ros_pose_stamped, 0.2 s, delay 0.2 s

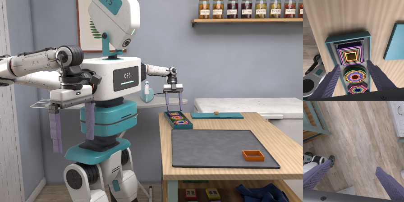R 308 -522 1096, 0 0 -100, 0 -100 0, 128. L 68 664 923, 28 -36 -89, 79 61 0, 74. Base. Camera 975 -1213 1418, -49 85 -21, 87 50 -1
right_pose: {position: {x: 0.3076, y: -0.5222, z: 1.0961}, orientation: {x: 1.000, y: 0.000, z: 0.001, w: 0.001}}
right_gripper: {position: 0.1280}
left_pose: {position: {x: 0.0681, y: 0.6635, z: 0.9226}, orientation: {x: 0.429, y: 0.873, z: -0.101, w: 0.209}}
left_gripper: {position: 0.0743}
base: {forward: 0.0000, left: 0.0000, turn_left: 0.000}

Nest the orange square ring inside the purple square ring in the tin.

right_pose: {position: {x: 0.3076, y: -0.5224, z: 1.0961}, orientation: {x: 1.000, y: 0.000, z: 0.000, w: 0.000}}
left_pose: {position: {x: 0.1454, y: 0.6050, z: 0.9482}, orientation: {x: 0.432, y: 0.871, z: -0.105, w: 0.207}}
left_gripper: {position: 0.0873}
base: {forward: -0.0002, left: 0.0000, turn_left: 0.000}
